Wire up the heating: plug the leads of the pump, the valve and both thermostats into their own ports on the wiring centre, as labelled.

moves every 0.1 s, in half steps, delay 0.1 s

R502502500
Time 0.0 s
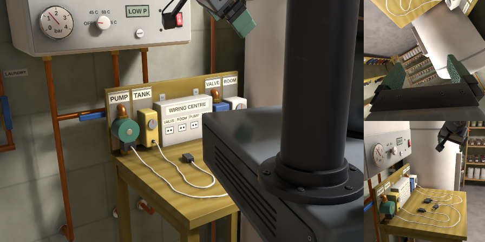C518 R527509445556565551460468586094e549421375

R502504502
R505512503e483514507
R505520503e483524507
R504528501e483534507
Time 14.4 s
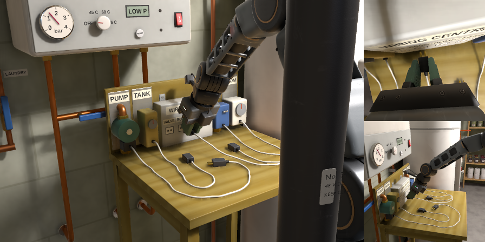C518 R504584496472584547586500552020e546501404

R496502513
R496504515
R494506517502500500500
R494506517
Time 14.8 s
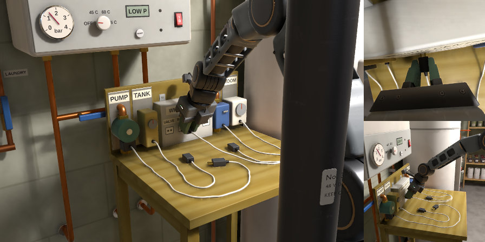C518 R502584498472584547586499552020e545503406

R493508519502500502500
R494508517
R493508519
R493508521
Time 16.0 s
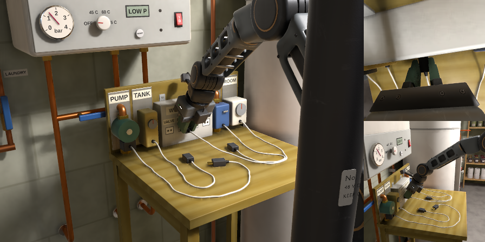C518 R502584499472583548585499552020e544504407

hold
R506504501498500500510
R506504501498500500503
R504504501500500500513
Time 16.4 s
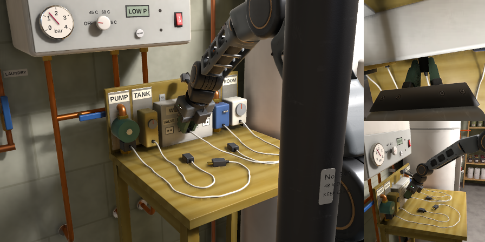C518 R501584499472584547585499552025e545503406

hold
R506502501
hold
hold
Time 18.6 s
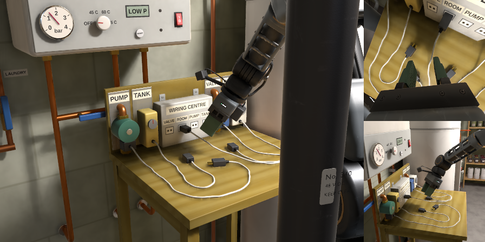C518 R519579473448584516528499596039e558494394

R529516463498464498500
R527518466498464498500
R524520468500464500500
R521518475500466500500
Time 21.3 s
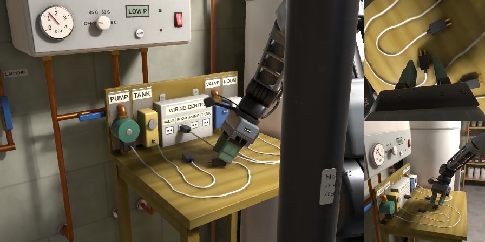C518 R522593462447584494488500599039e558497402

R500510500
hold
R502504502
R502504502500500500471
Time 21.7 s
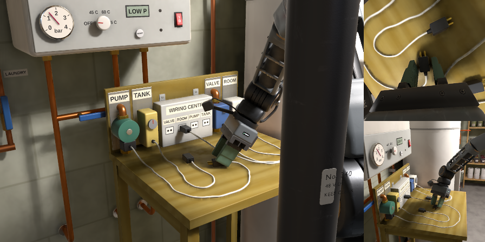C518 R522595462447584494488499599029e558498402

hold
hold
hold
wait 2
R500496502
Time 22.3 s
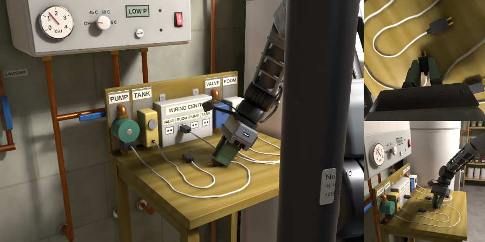C518 R522595462447584494488499599020e558498402

R501490504500502500500
R501480506500508500500
R501472510500516500500
R500464514500524500500
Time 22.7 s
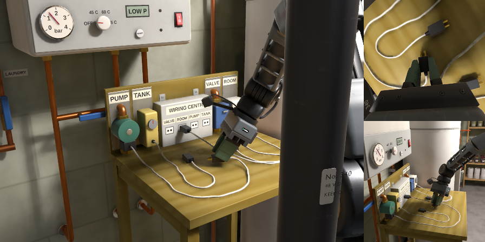C518 R522590463447585497494499600020e558496399

R497460521500530500500
R496460527500532500500
R495464533500534500500
R494472539500536500500
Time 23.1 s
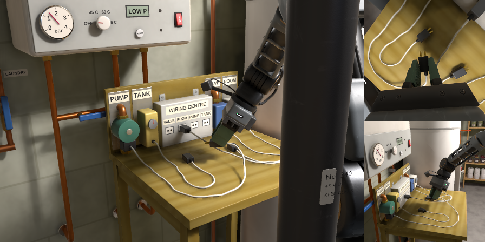C518 R521581469448585512521499598020e559493394

R493478546500536502500
R491486552500536502500
R492494554500536500500
R492498554500536500500
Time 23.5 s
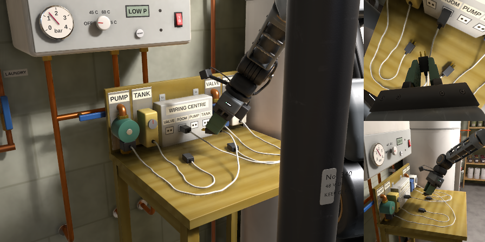C518 R519577479452584524544499590020e557494395

R492502554500536500500
R492504556500536500500
R492506554500534500500
R493508548500534500500
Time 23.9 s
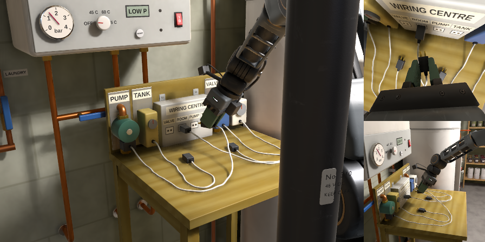C518 R516578492461584537568499573020e555497400

R494512539500536500500
R496520531500534500500
R497524523502528500500
R498526516500520500500
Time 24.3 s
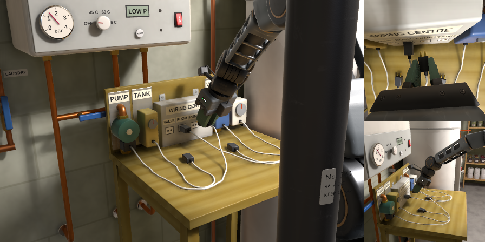C518 R515581497470584545582499557020e552499403

R498522512500514500500
R499518510
R501514506
hold
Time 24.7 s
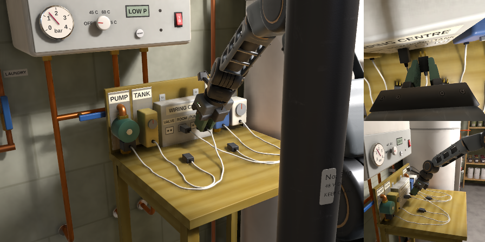C518 R514584499473584547585499552020e550501406

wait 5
R504504499
hold
hold
R504504501
hold
R503504506
R499504508
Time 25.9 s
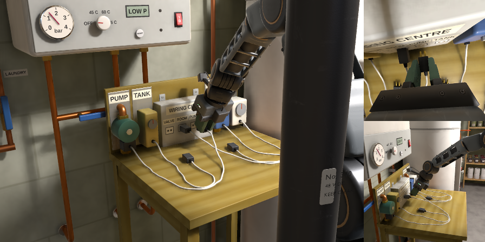C518 R514584500472584547585499552020e550501406

R496504511
R494504513500502502500
R494502515
R496502513
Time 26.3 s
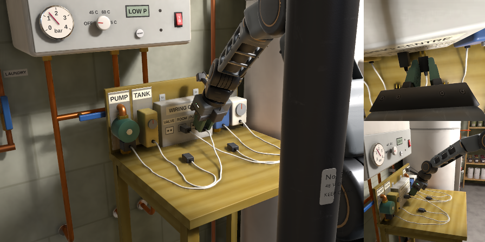C518 R512584502472584547586499551020e549503408

R496504513
R494504517
R494506517
R493508519502500502500
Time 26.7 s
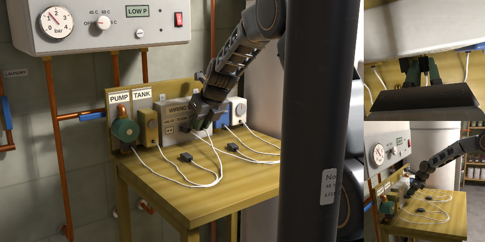C518 R511584504472584547586500552020e548505410

R494508517
R493508519504500501500
hold
hold
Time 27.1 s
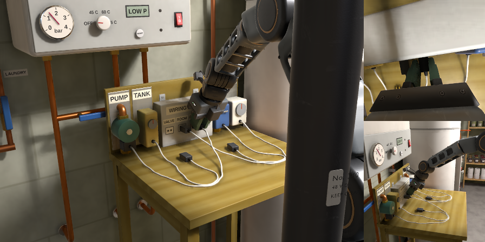C518 R511584505472584546585500552020e547506411

R494508515
R497506510502500500500
R501504504
R504504499
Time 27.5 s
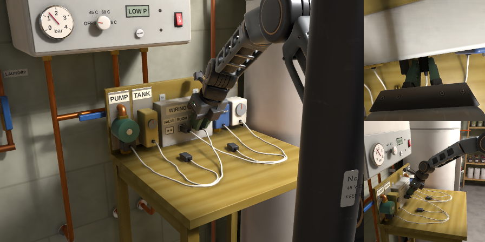C518 R511584505472584546585500552020e547506411

hold
R506504499498500500500
hold
hold
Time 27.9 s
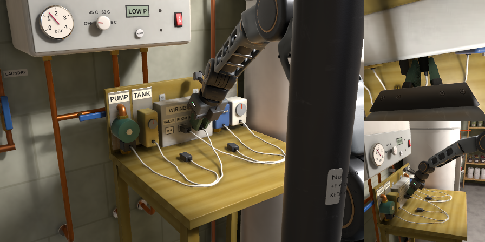C518 R511584505473584547586499552020e548504410

R506504501500500502510
R504504501500500500503
R504504501498500500513
hold
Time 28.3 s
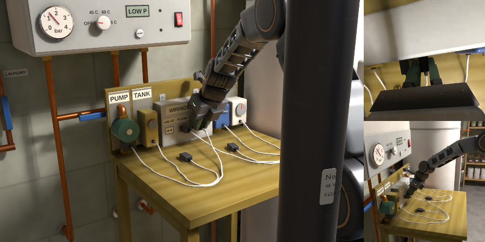C518 R511584505473584547586499552020e548504409

hold
hold
hold
hold
R506498499
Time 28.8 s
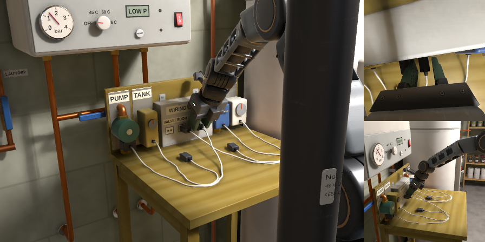C518 R511584505472584546586500552033e548505410

R507492495
R512482488500502500500
R518476483500506500500
R530476473500510500500
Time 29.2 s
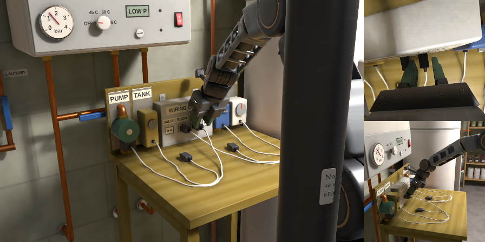C518 R513580502473584547587500550033e550502406

R543482463500512500507
R558494455500514500500
R565508450500514500500
R565518450500514500500
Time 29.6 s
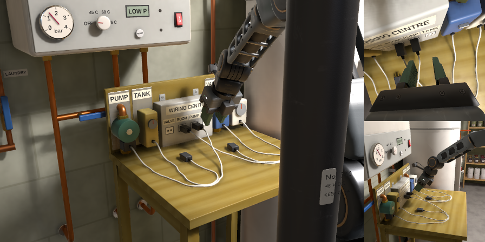C518 R525578491479584550592499540040e554495397

R562524454500516500500
R553526464498516500500
R543526474498512500500
R530522483500508500500
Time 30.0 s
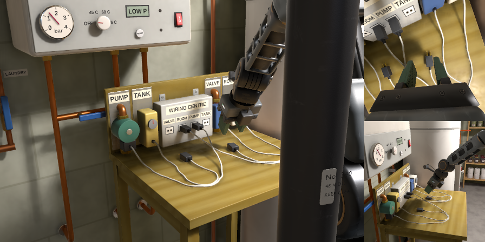C518 R535583484484584552595500530040e557492391

R521516491500506500500
R516510496
hold
hold
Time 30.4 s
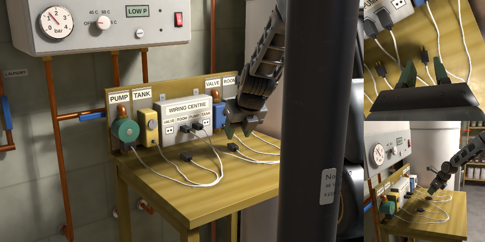C518 R536584483485584553596499528040e558492390

R506506501
hold
R507510503
R507516505
R505524509
R504530512
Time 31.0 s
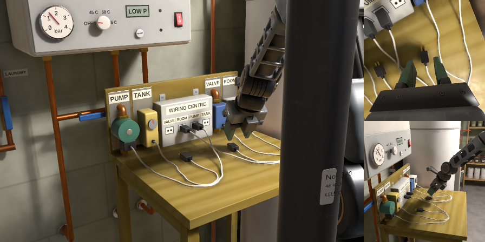C518 R536586483485584553596499528040e557493392

R504536514
R504538512
R505534509
R507526507500498500489
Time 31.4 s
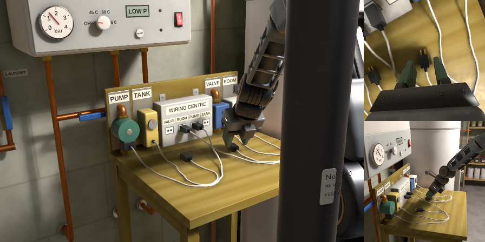C518 R535592486485584553596499528040e556496398

R511520504
R510516503
hold
R510508499
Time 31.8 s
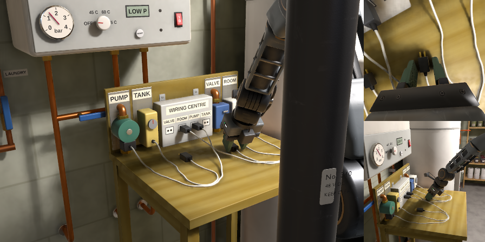C518 R535595487485584552596499529029e556497400

R510506499500500500471
hold
hold
hold
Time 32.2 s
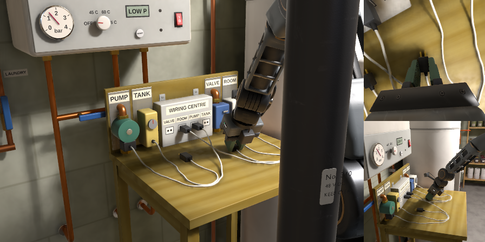C518 R534594487485584553596499529020e556496399

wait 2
R510502501
R506492499
R498472500500496500500
R486456500498492500500
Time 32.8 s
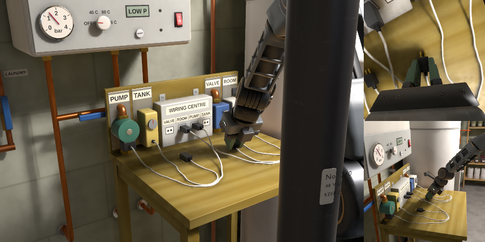C518 R533591487485584553595499530020e556495397

R465446499498490502500
R445446498500488502500
R427456497500486500500
R413472499500484500500
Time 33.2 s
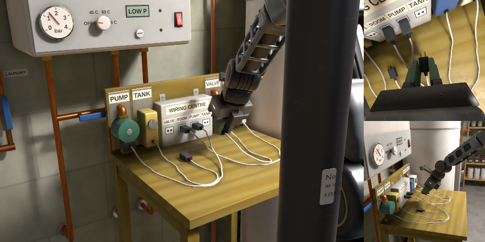C518 R521579486480584551593499538020e554493392

R407490498500484502500
R409502497500486502500
R421514501498486500500
R440522507498488500500
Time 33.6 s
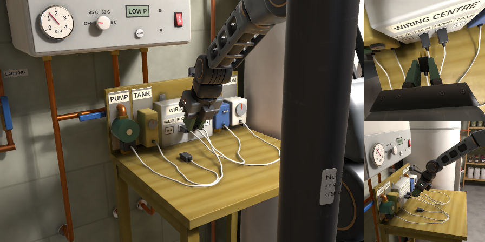C518 R502578486475584548588499548020e547496395

R463528511500490502500
R482528513500494502500
R494522511
R499514508
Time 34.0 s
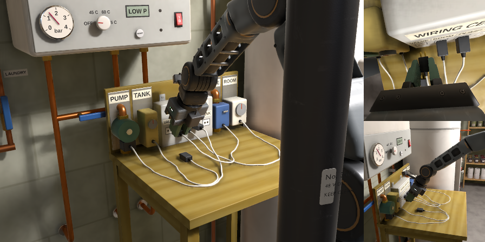C518 R495583488472584547586500552020e544499400

hold
hold
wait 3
R503504504500498500500
R499504508
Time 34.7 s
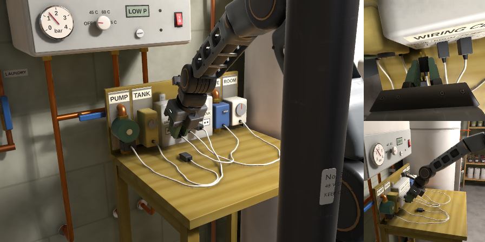C518 R495584488472584547586500552020e544499400

R498504512
R496502515500500500500
R496504515
R496504513
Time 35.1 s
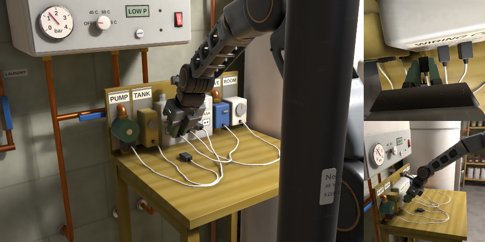C518 R494584491472584547585499552020e543501402

R496504513
R494504517502500502500
R493506519
R491506522
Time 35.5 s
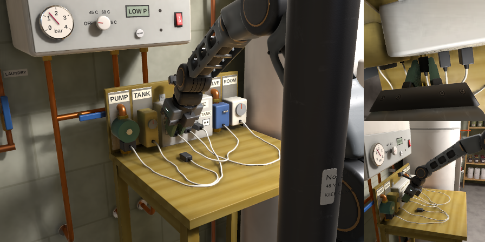C518 R492584493472584547585499552020e542502404

R493508519502500502500
R493508519
hold
R491508520
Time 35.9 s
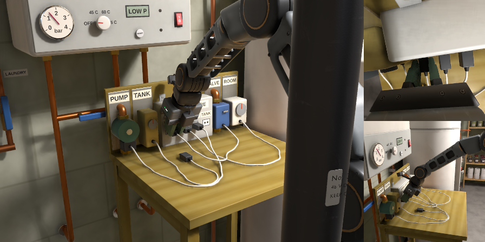C518 R492584494472584546585500552020e540504405

R491508520
hold
hold
R494508515
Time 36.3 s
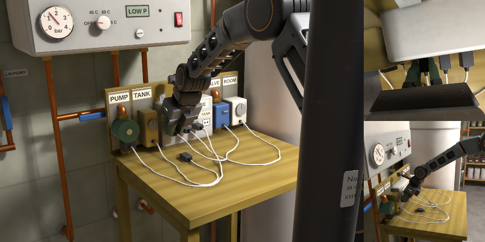C518 R492584494472584546585500552020e539505406

R497506510
R501506506502500500500
R504504501
R506504499
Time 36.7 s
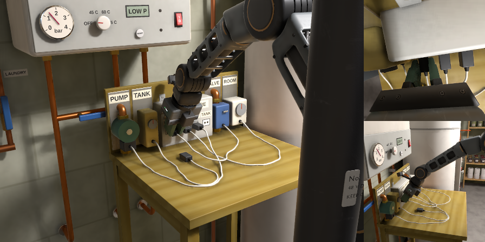C518 R492584494472584547585499552020e540504405

hold
R506504501
R506504501
R506504501500500502510
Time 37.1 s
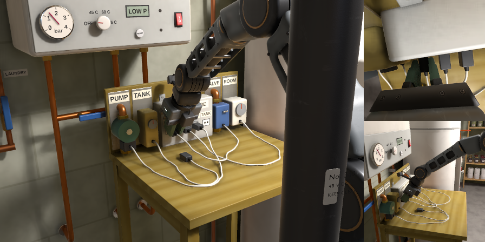C518 R492584494473584547585498552020e542502404

R504504501498500502503
R504504501498500500513
hold
hold
